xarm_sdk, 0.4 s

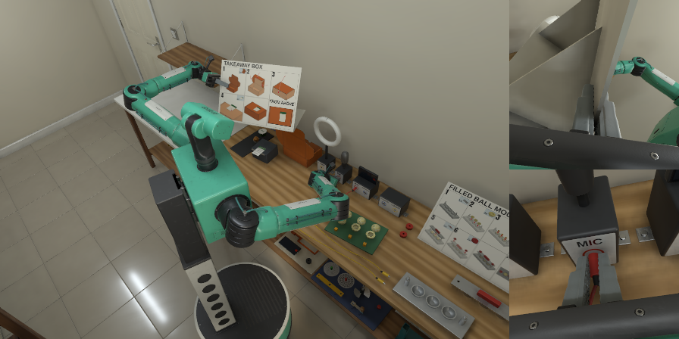R 708 118 869, 76 26 -59, 32 -95 0, 11. L 334 572 1349, 54 -81 -24, -64 -58 50, 3. Base. Camera -68 -954 2247, 21 69 -69, 91 -40 -12
right.set_servo_cartesian([708.0, 118.0, 869.2, 179.8, -53.7, 18.9])
right.set_gripper_position(82)
left.set_servo_cartesian([333.7, 572.0, 1349.0, 115.5, -56.0, 12.3])
left.set_gripper_position(22)
base.move(0.0, 0.0, 0.0)

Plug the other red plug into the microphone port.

right.set_servo_cartesian([710.7, 119.6, 867.0, 180.0, -54.0, 18.9])
right.set_gripper_position(0)
left.set_servo_cartesian([336.3, 572.9, 1348.1, 114.0, -56.3, 13.5])
left.set_gripper_position(0)
base.move(0.1, 0.1, 0.0)
